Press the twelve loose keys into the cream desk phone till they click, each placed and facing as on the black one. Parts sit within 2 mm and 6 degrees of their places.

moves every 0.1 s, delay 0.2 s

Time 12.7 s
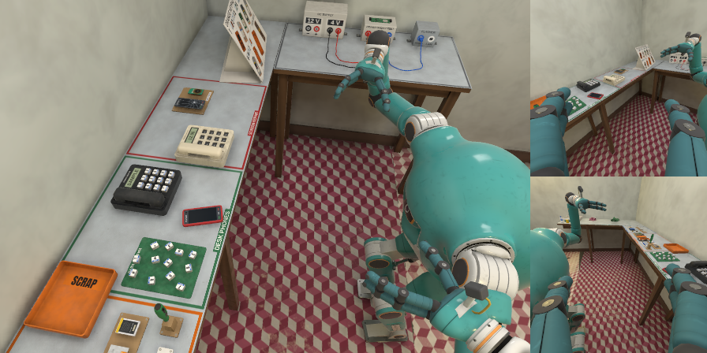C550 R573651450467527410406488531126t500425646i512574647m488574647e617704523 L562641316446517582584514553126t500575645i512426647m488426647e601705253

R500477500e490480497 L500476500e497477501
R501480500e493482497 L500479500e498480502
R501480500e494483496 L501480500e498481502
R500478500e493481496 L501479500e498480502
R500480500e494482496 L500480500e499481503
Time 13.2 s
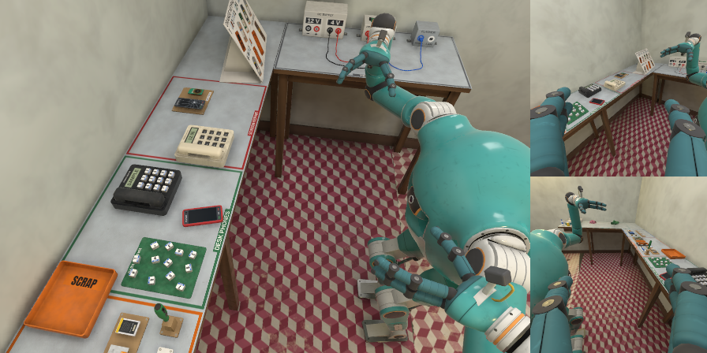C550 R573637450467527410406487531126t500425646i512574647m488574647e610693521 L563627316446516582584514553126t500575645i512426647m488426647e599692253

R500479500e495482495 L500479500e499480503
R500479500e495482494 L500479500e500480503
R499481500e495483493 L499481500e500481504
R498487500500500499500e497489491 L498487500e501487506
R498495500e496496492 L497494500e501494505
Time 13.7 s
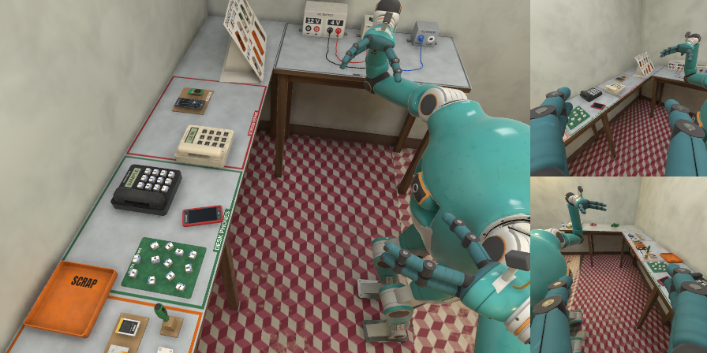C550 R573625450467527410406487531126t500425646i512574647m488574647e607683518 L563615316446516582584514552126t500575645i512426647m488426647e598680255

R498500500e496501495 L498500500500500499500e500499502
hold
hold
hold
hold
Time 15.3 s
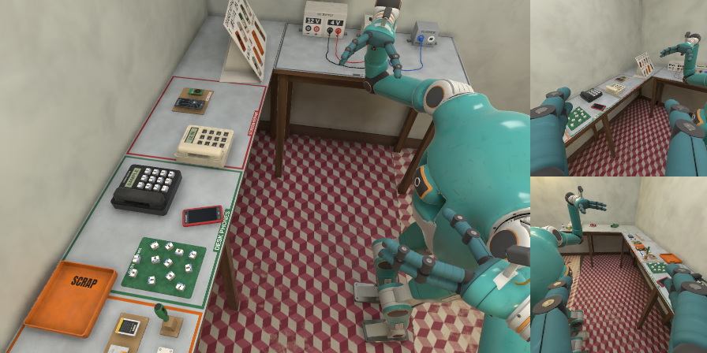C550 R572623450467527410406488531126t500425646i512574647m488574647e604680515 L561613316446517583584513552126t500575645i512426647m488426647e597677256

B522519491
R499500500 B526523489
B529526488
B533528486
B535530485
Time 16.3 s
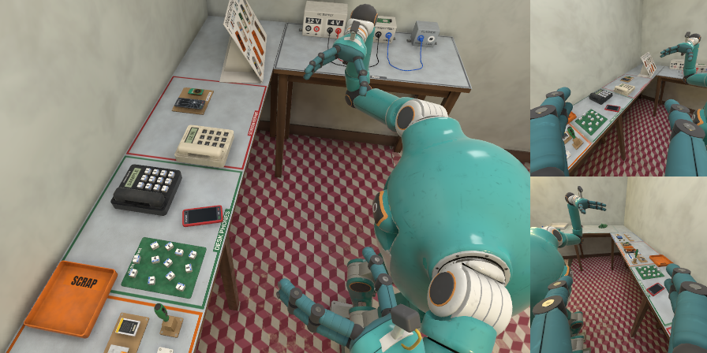C550 R544623431459527413409488540126t500425646i512574647m488574647e584680494 L521613298454517587589513544126t500575645i512426647m488426647e554677237

B543537482
B542537482
B541536482
B540535483
B538533484
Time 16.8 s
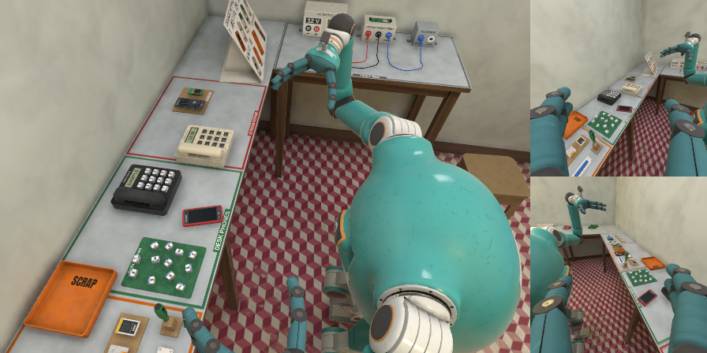C550 R523623419453527416412488546126t500425646i512574647m488574647e567680479 L490613288460517590592513538126t500575645i512426647m488426647e520677224

B536531485
B533528486
B530526488
B526523489
B522519491
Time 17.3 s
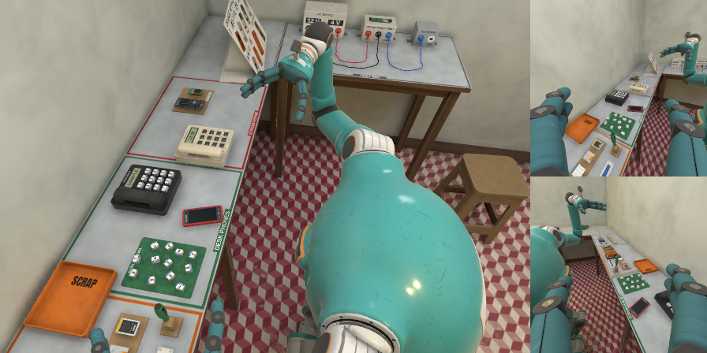C550 R504623410448527419415488551126t500425646i512574647m488574647e552680467 L464613281466517592594513532126t500575645i512426647m488426647e489677216

B518516492
B514513494
B509509496
B505504498
hold
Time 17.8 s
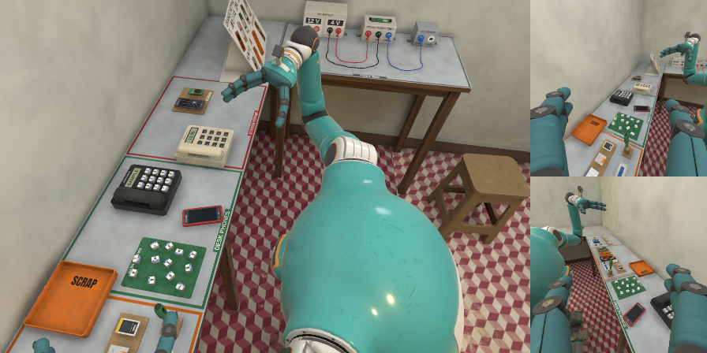C550 R494623405446527421416489554126t500425646i512574647m488574647e543680461 L450613278469517593595513530126t500575645i512426647m488426647e471677212

hold
hold
hold
hold
hold
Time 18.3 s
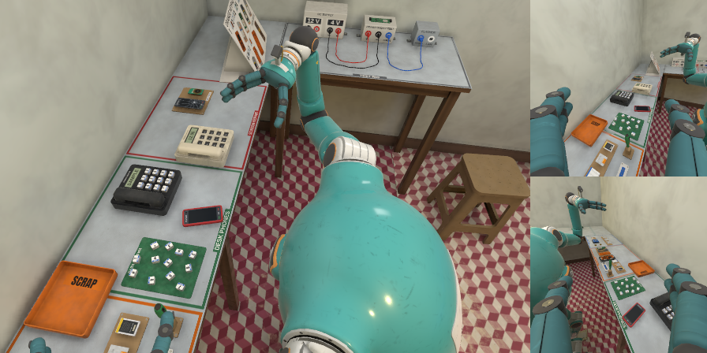C550 R494623406445527421416488554126t500425646i512574647m488574647e542680460 L449613278469517593595513529126t500575645i512426647m488426647e469677211

hold
Rt500508500i500492500m500492500
Rt500512500i500488500m500488500
Rt500511500i500489500m500489500
Rt500508499i500490499m500490499
Rt500507500i500489500m500489500
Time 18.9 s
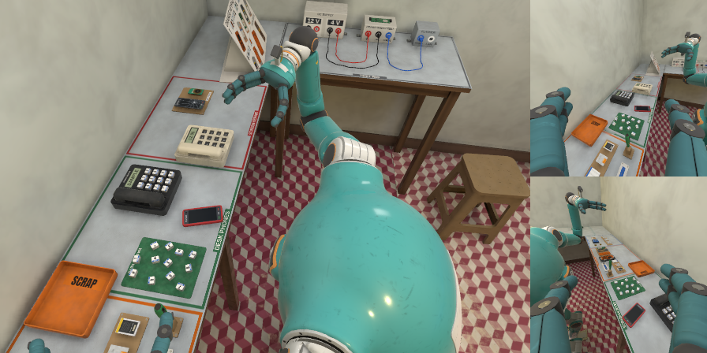C550 R493623405445527421416488554112t500435646i512564647m488564647e542680460 L449613278469517593595513529126t500575645i512426647m488426647e469677211

Rt500506500i500489500m500489500
Rt500506500i500495500m500495500
Rt500507500i500496500m500496500
Rt500504500i500500499m500500499
Rt500504501i500493500m500493500
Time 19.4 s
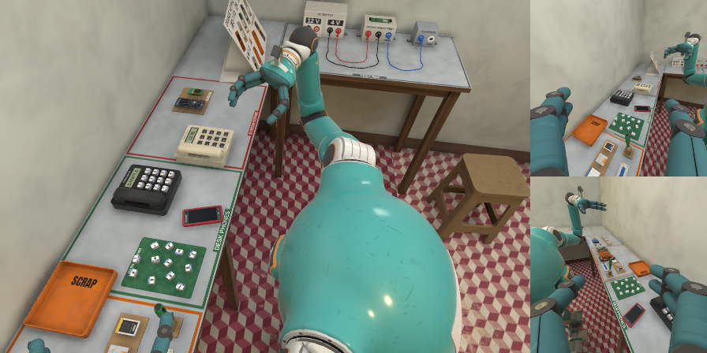C550 R493623405445527421416488554089t500445646i512551647m488551647e542680460 L449613278469517593595513529126t500575645i512426647m488426647e469677211

Rt500500499i500498500m500498500
Rt500502499i500497500m500497500
Rt500513499i500490500m500490500
Rt500502500i500501500m500501500
R494504495501500499500
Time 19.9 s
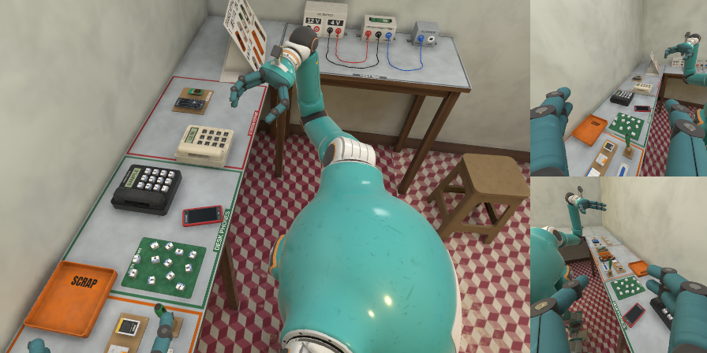C550 R493623405445527421416488554080t500450645i512546647m488546647e542680460 L449613278469517593595513529126t500575645i512426647m488426647e469677211

R483511487502500497500
R471519478503500496500
R460526471504501495500
R452533465505501493500
R447539461506501492500
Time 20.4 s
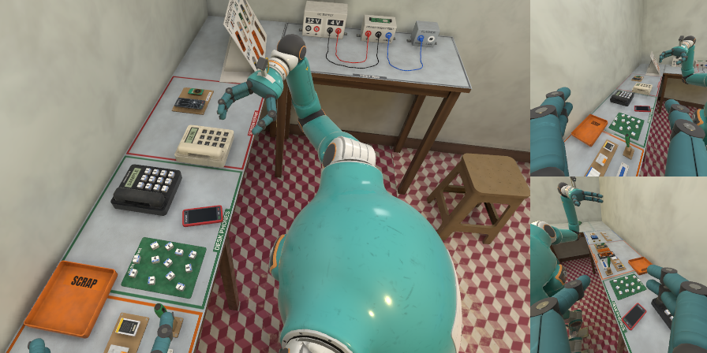C550 R484630398447533422416491553079t500451645i512547647m488547647e540680460 L449613278469517593595513529126t500575645i512426647m488426647e469677211

R444544459507501492500
R444547459507501492500e460494490
R447548461506502492500e457503484
R453548464505502494500
R461549471505501495500
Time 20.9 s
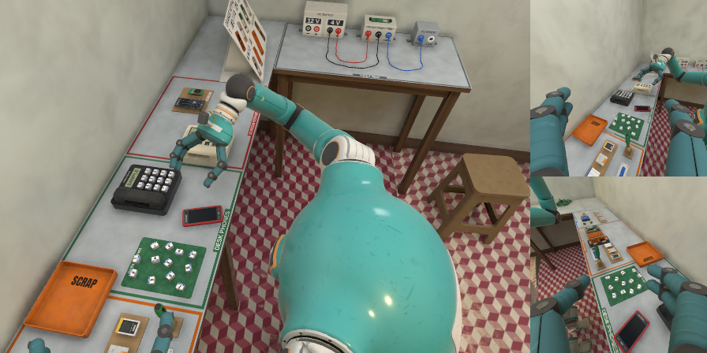C550 R455653377453549427415497553080t500451645i512548647m488548647e525676458 L449613278469517593595513529126t500575645i512426647m488426647e469677211

R473547480504501496500
R485543489
R494539495
R499532499
R500525500
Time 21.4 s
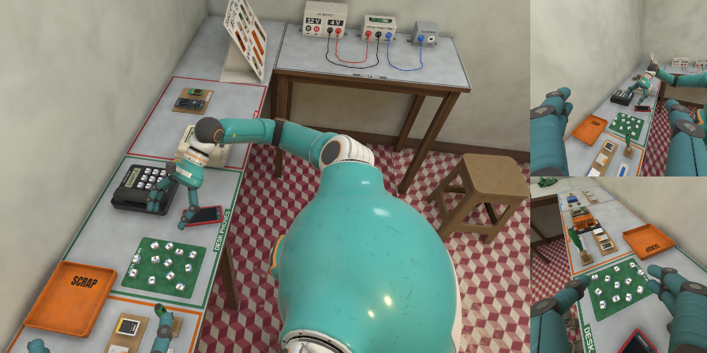C550 R440677366455557431416500554080t500451645i512548647m488548647e513683449 L449613278469517593595513529126t500575645i512426647m488426647e469677211

R500516500
R500508500
hold
hold
hold
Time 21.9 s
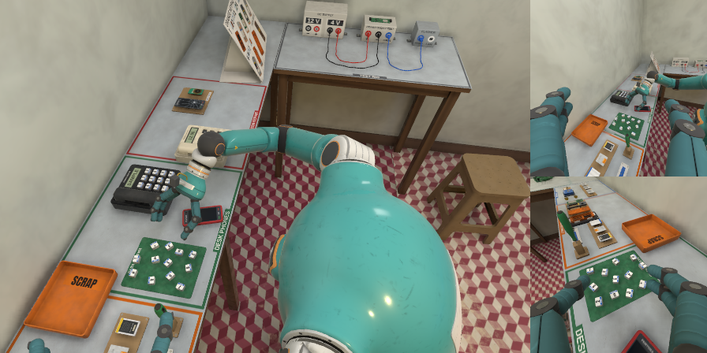C550 R440687365455557431416500555080t500451645i512548647m488548647e518689448 L449613278469517593595513529126t500575645i512426647m488426647e469677211

hold
R499498498502499499500t500508500i500492500m500492500
R497497496506498499500t500512500i500488500m500488500
R494497491511496500500i500488500m500488500
R492497485516493499500t500510500i500488500m500488500
R490497480521490498500t500511500i500488500m500488500
R488498477524488497500t500512500i500488500m500488500
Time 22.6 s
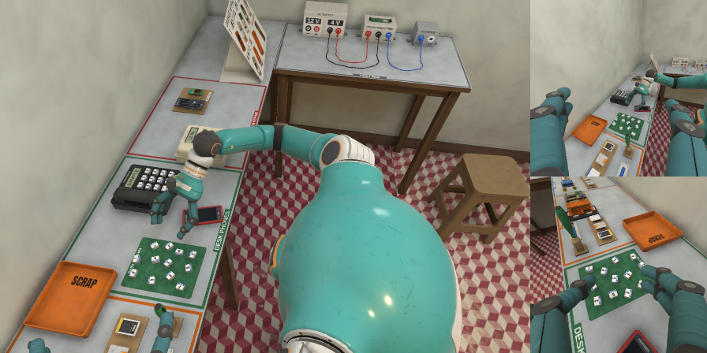C550 R439686364458563435414496552060t500461645i512538647m488538647e512685447 L449613278469517593595513529126t500575645i512426647m488426647e469677211

R486498475526486495500t500512500i500488500m500488500
R486498474527484494500t500503499i500497499m500497499
R486498474526483493500t500512496i500490497m500490497
R486498474524482492500t500502500i500498500m500498500
R488499476521483491500t500511497i500491498m500491498e470462448
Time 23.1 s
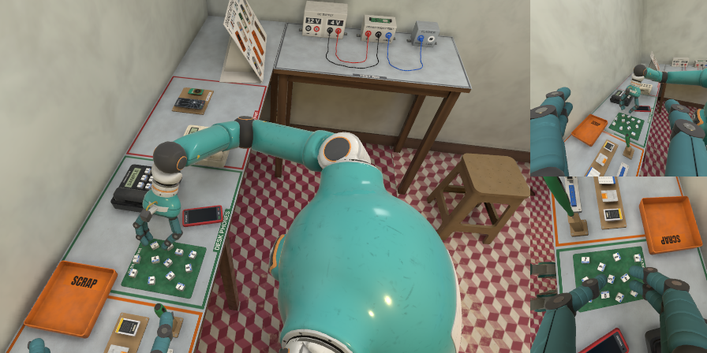C550 R432686352476589462404484525029t500476645i512522647m488522647e484666431 L449613278469517593595513529126t500575645i512426647m488426647e469677211

R489500478518485492500t500499502i500501501m500501501e479460453
R491503483514488493500t500505499i500496499m500496499e486467460
R493508488510492495500t500496502i500503502m500503502e492483468
R496520494506496497500
R499528498i500503501m500503501
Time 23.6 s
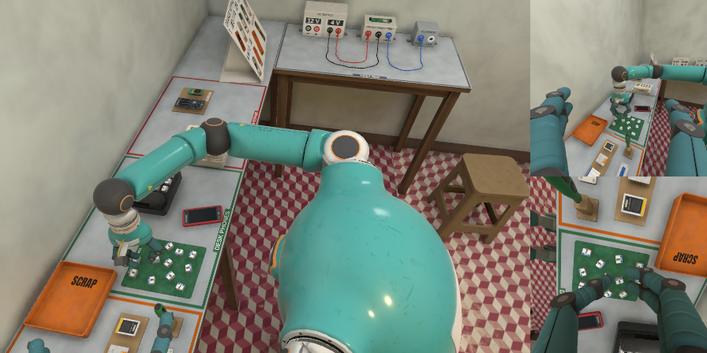C550 R426687341497600495400497491017t500483644i512517645m488517645e469645404 L449613278469517593595513529126t500575645i512426647m488426647e469677211

R500533500
R500532500
R500528500
R500521500
R500512500
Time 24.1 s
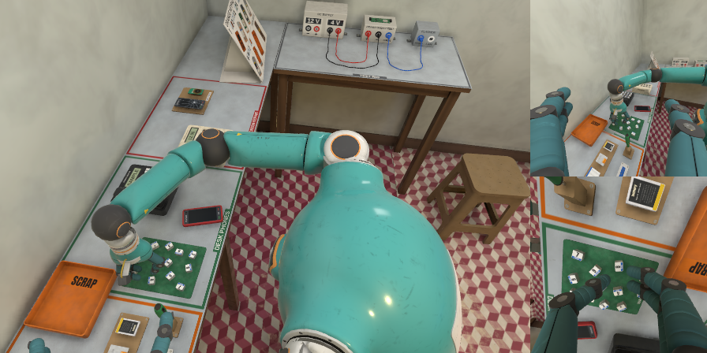C550 R425701339500600500401500488022t500480645i512519647m488519647e468651400 L449613278469517593595513529126t500575645i512426647m488426647e469677211

hold
hold
hold
hold
R500505501
R500510502500501499500
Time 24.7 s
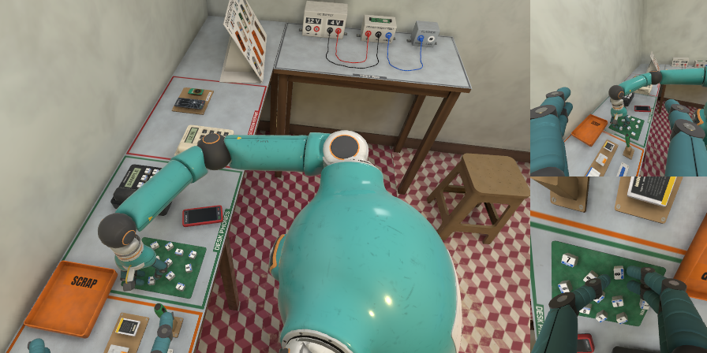C550 R425707339500600500401500488022t500480645i512519647m488519647e469654400 L449613278469517593595513529126t500575645i512426647m488426647e469677211

R500511502
R500510500
R500507500
R500504500t500504500i500496500m500496500
Rt500505500i500495500m500495500
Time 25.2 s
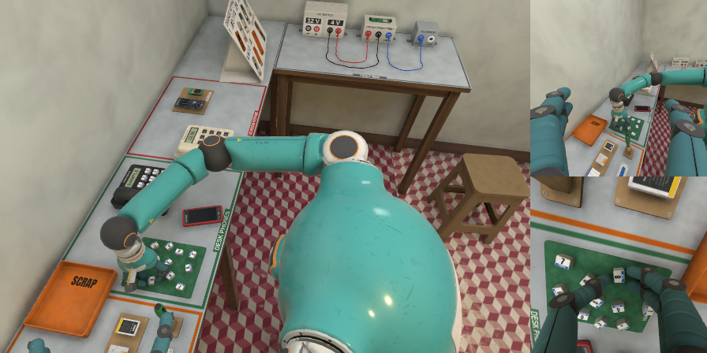C550 R425712340501600500401501488022t500480645i512519647m488519647e469656400 L449613278469517593595513529126t500575645i512426647m488426647e469677211

R500501500i500495500m500495500
Rt500505500i500495500m500495500
Rt500499500i500498500m500498500
Rt500503499i500498499m500498499
R501498503500502500500t500504498i500497498m500497498
R504483517500513501500t500506498i500497499m500497499
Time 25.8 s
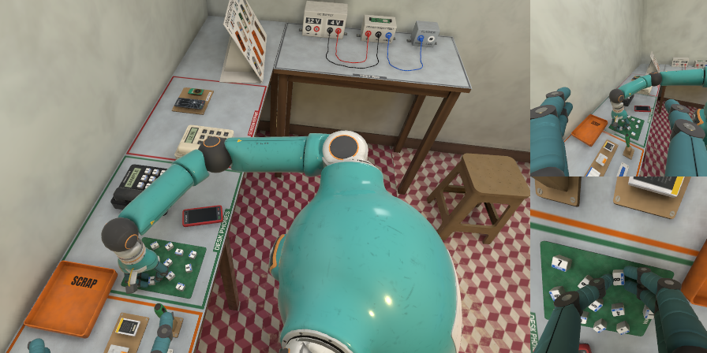C550 R425713340501600500401501488013t500484646i512515647m488515647e469657400 L449613278469517593595513529126t500575645i512426647m488426647e469677211

R507468533500525501500
R510464544500533500500
R512468549500537499500t500503499i500496499
R513475554500541499500e519484547
R514482557501543500500t500503499m500498499e524483548
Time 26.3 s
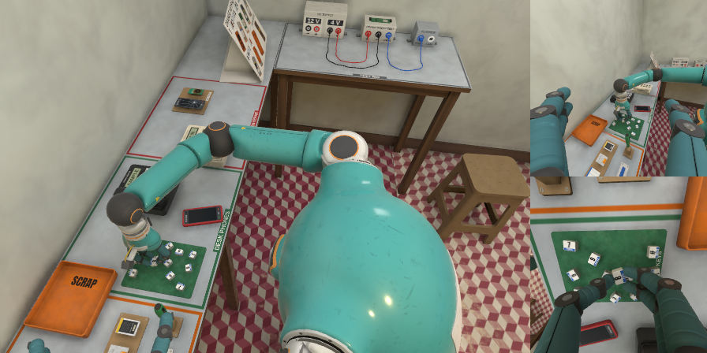C550 R428702352499600500402500521010t500486645i512514647m488513646e472653413 L449613278469517593595513529126t500575645i512426647m488426647e469677211

R515489561501546500500e529489547
R515495563500548499500
R516499566500550499500t500502500m500499500
R516500566500551499500t500502499
R517500567501552499500t500503499
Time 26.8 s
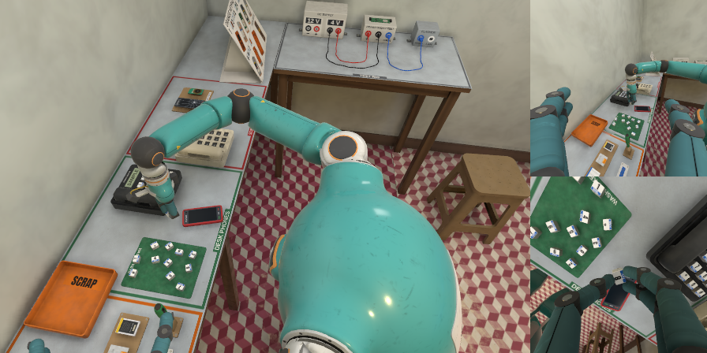C550 R436693384499600500450500587010t500486645i512514647m488513646e487646439 L449613278469517593595513529126t500575645i512426647m488426647e469677211

R516500566501551500500t500504499m500498500
R516500566501550500500
R516500566500550500500i500496499
R516500564500549500500t500503499
R515500562501547499500m500499500
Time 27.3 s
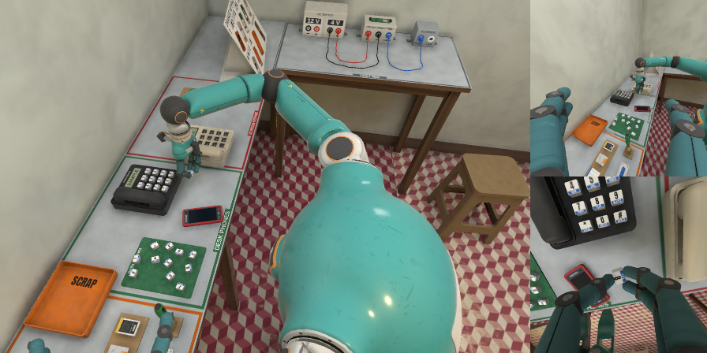C550 R445693421500600500543500590010t500486645i512514647m488513647e510644457 L449613278469517593595513529126t500575645i512426647m488426647e469677211

R514500558501544499500e526488508
R514502556501542500500m500499499
R513508550501538500500
R511516544500534500500
R508516534501526500500
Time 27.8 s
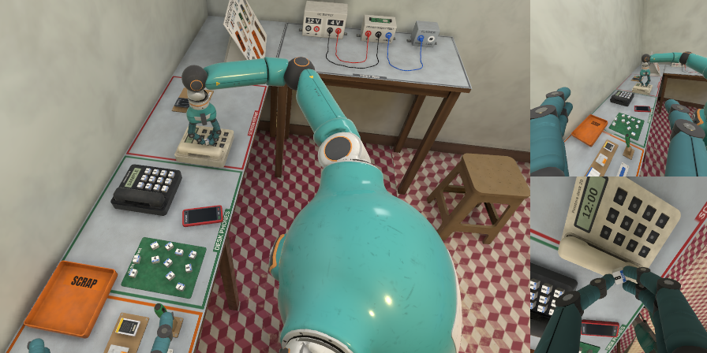C550 R453693454500600500597500525010t500486645i512514647m488513647e527639464 L449613278469517593595513529126t500575645i512426647m488426647e469677211

R505513521501516500500
R503508510501508500500
R501503504
R500501501500500500500
hold
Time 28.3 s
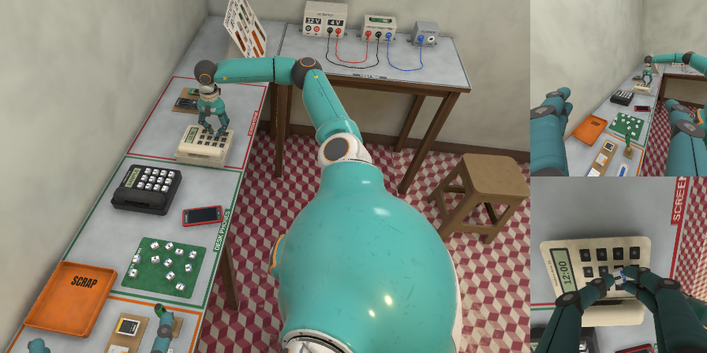C550 R457700470500600500599500483010t500486645i512514647m488513646e532640465 L449613278469517593595513529126t500575645i512426647m488426647e469677211

R500500499
hold
hold
hold
R499502499500506497500
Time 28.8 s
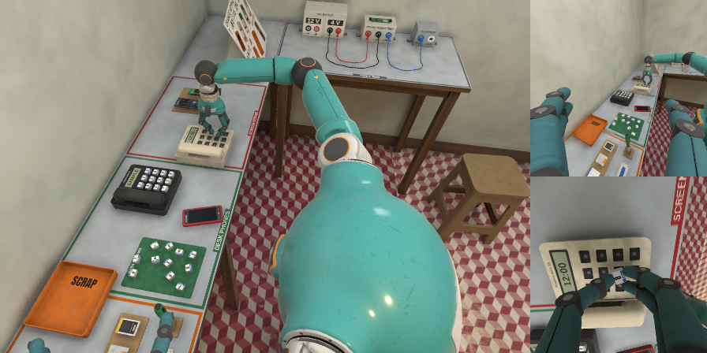C550 R457700470500600500598500483010t500486645i512514647m488513646e532640465 L449613278469517593595513529126t500575645i512426647m488426647e469677211

R498504497500512495500
R497505496500514494500
R498505497500513495500
R499506498500509496500
R500506499500505498500
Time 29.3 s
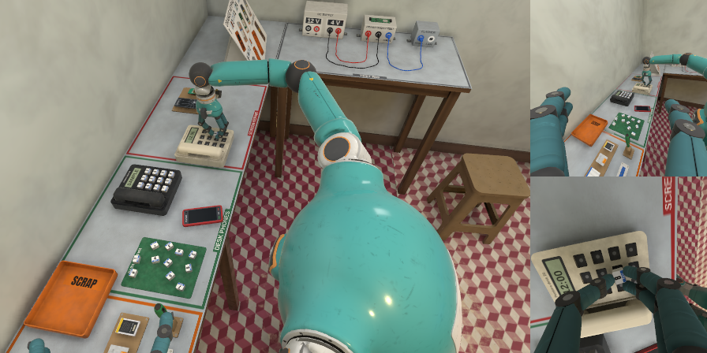C550 R456702469507600499594493467010t500486645i512514647m488513646e528642464 L449613278469517593595513529126t500575645i512426647m488426647e469677211

R500506499500503499500
R500506500
R500505500
R500504500t500502499i500497499
Rt500501500i500499500m500499500
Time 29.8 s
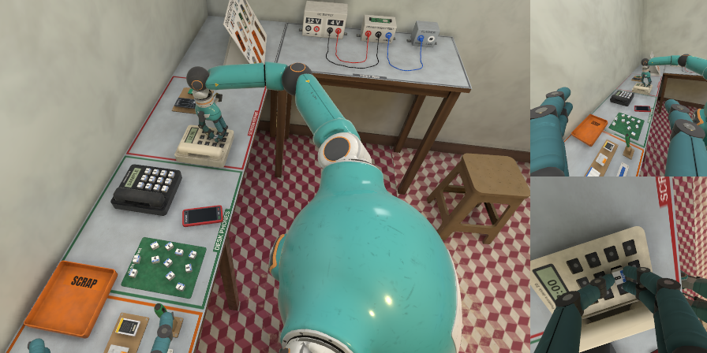C550 R456705468510600499591490459010t500486645i512514647m488513646e525644463 L449613278469517593595513529126t500575645i512426647m488426647e469677211

Rt500499500i500501500m500501500
Rt500497501i500502500m500502500
Rt500495501i500503500m500504500
Rt500494501i500503500m500504500
Rt500494501
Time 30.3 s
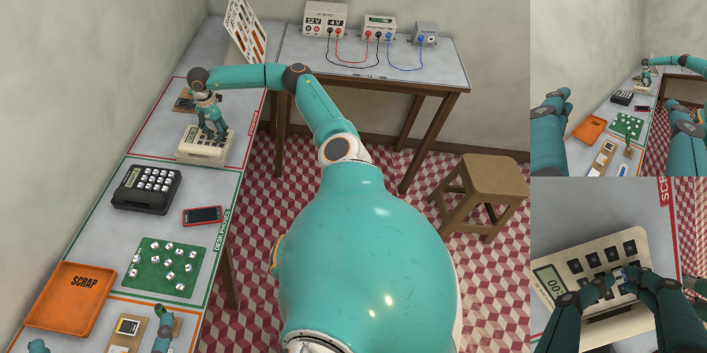C550 R456705468509600499591491459012t500487645i512516647m488514646e525644464 L449613278469517593595513529126t500575645i512426647m488426647e469677211

Rt500493502
Rt500492502
Rt500492502
Rt500491502
R500500500t500492502
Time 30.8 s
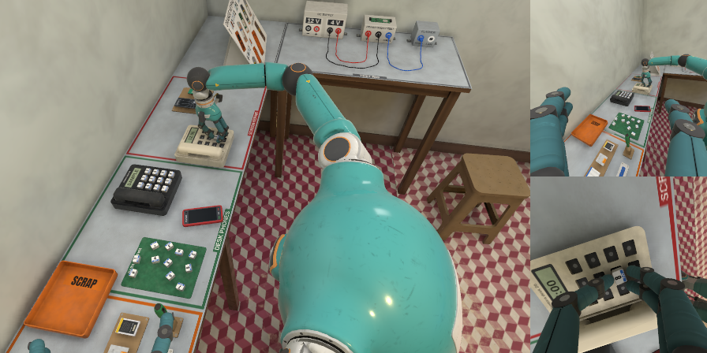C550 R456705468510600499591491459017t500484644i512519647m488518647e525644464 L449613278469517593595513529126t500575645i512426647m488426647e469677211

R500496500
R504491499t500499501
R509489498499499501500t500503500i500500499
R512494498498500502500t500504499
R511499498
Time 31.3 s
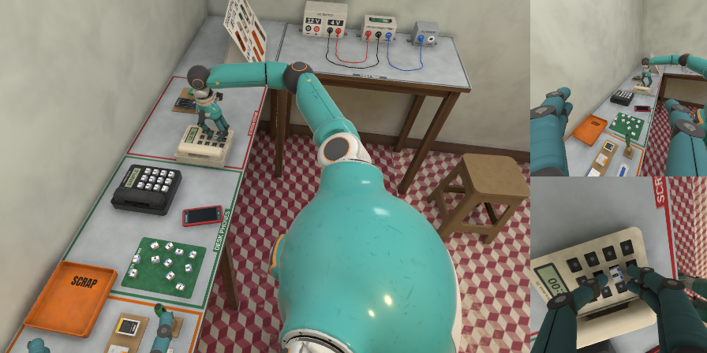C550 R458703468510600498591491460024t500477646i512519647m488518647e526643464 L449613278469517593595513529126t500575645i512426647m488426647e469677211

R506503499
R502506500
R501508500
R501510499t500499501
R501511499
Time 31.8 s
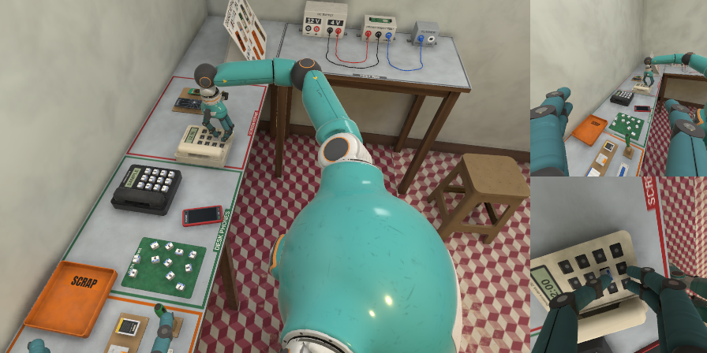C550 R461703467507600497591492459020t500481645i512519646m488518647e531641465 L449613278469517593595513529126t500575645i512426647m488426647e469677211

hold
R502510499499499498500t500497502
hold
Rt500496503
hold
R502511498t500495503
R502512498
Rt500494503
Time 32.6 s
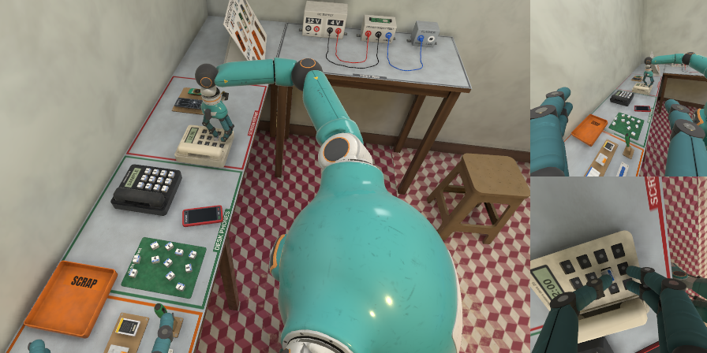C550 R461703468505600497591494459019t500483644i512519646m488518647e532641465 L449613278469517593595513529126t500575645i512426647m488426647e469677211

R503513498
Rt500493503
Rt500493504
Rt500492504
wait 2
R502515499t500492503
Rt500491503
R502516498
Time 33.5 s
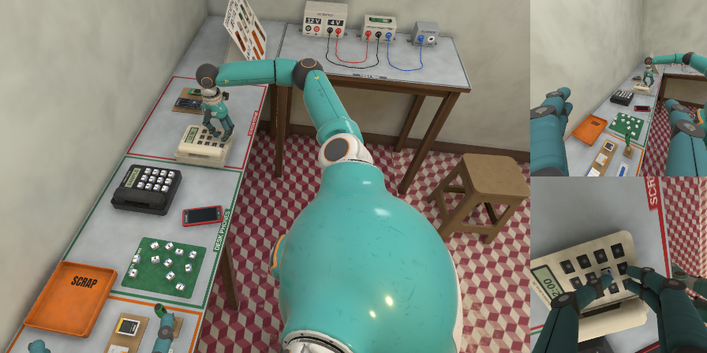C550 R461703467505600497591494459019t500482645i512519646m488518647e532641465 L450613278469517593595513529126t500575645i512426647m488426647e469677211

hold
R502516498t500490504
hold
Rt500489504
hold
hold
R502517499t500488504
R502518499
hold
R502519498t500487505
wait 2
R502520498
R502521498
Rt500486505
R503522498
hold
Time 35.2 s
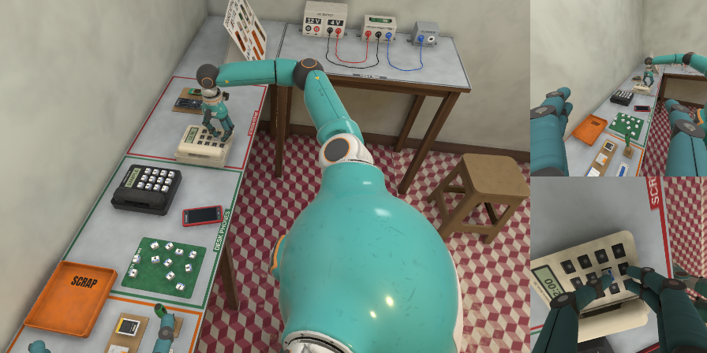C550 R461703468504600498591496459019t500483644i512519646m488518647e533641465 L450613278469517593595513529126t500575645i512426647m488426647e469677211

hold
Rt500485505
R503523498
R503524498
hold
R503524498
Rt500484506
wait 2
R503510498
R503497498t500483506
R501497499
R498499500t500496501
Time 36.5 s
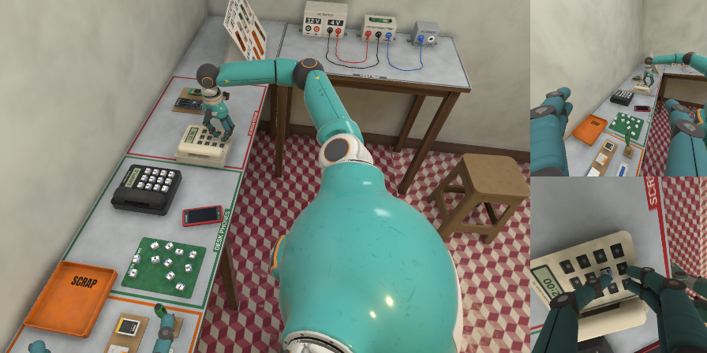C550 R461702467505600497591494460023t500479646i512519646m488518647e533641465 L450613278469517593595513529126t500575645i512426647m488426647e469677211

R492499503502500503500t500509497
R487500506504500507500t500512496
R490502505502500506500
R496503502t500505498
hold
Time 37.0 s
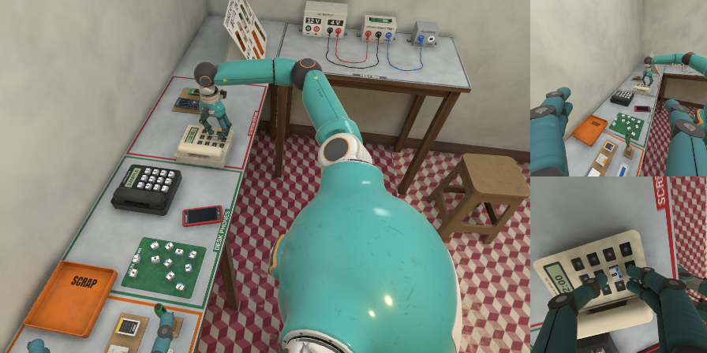C550 R458701469501600500592499460024t500477647i512519646m488518647e532641465 L449613278469517593595513529126t500575645i512426647m488426647e469677211

hold
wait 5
R500502500
hold
hold
hold
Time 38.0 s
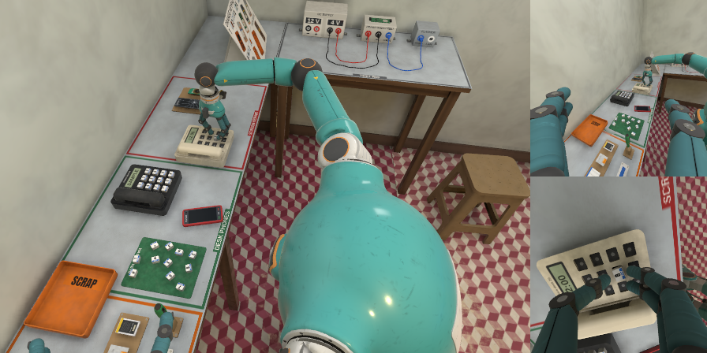C550 R457702469500600500592500460021t500480645i512519646m488518647e532641465 L449613278469517593595513529126t500575645i512426647m488426647e469677211

R500501500500485500500
R500501500500470500500
R500501500500461500500
R500501500500456500500
R500501500500452500500
R500500500500449500500
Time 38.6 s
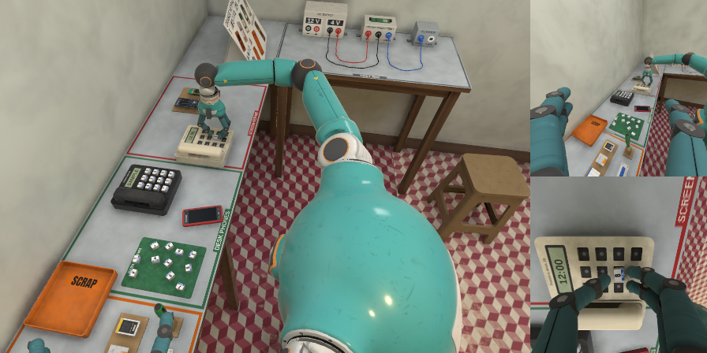C550 R457702469500600500600500496021t500480645i512519646m488518647e532641465 L449613278469517593595513529126t500575645i512426647m488426647e469677211

R500500500500449500500
R500500500500450500500
R500501500499453500500
R500501500499459500500
R500501500500469500500
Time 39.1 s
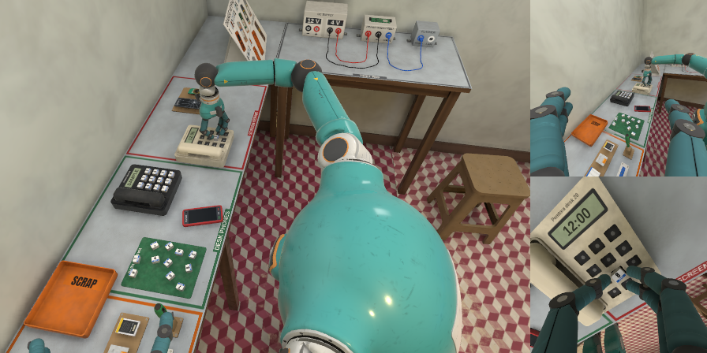C550 R457702469500600500562500578021t500480645i512519646m488518647e532642465 L449613278469517593595513529126t500575645i512426647m488426647e469677211

R500500499501480499500
R499500498507490498500
R498499497514497498500
R497501495517500497500
R497503495516501497500
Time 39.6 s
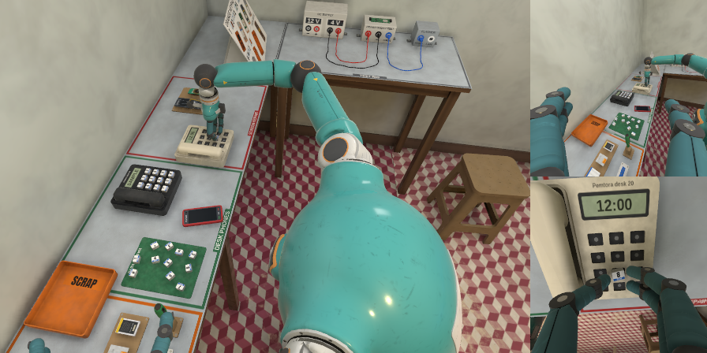C550 R457702469501600504517496598021t500480645i512519646m488518647e531642465 L449613278469517593595513529126t500575645i512426647m488426647e469677211

R498505497510500498500
R500506500
R501505501500500500500
R500504500
hold
